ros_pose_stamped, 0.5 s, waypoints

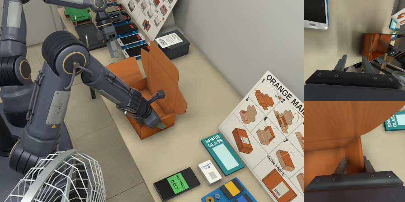R 511 -131 40, 54 2 -84, 3 -100 0, 48. L 475 232 106, 2 -63 -78, 0 -78 63, 48. Base. Camera 149 -734 977, 31 57 -76, 90 -44 3
right_pose: {position: {x: 0.5113, y: -0.1309, z: 0.0401}, orientation: {x: -0.960, y: -0.016, z: -0.281, w: 0.006}}
right_gripper: {position: 0.0482}
left_pose: {position: {x: 0.4754, y: 0.2323, z: 0.1064}, orientation: {x: 0.942, y: 0.006, z: 0.011, w: 0.335}}
left_gripper: {position: 0.0483}
base: {forward: 0.0000, left: 0.0000, turn_left: 0.000}

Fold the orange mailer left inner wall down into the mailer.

right_pose: {position: {x: 0.5113, y: -0.1307, z: 0.0396}, orientation: {x: -0.960, y: -0.016, z: -0.281, w: 0.005}}
right_gripper: {position: 0.0477}
left_pose: {position: {x: 0.4775, y: 0.2011, z: 0.0663}, orientation: {x: 0.939, y: 0.024, z: 0.009, w: 0.342}}
base: {forward: 0.0000, left: 0.0002, turn_left: 0.000}
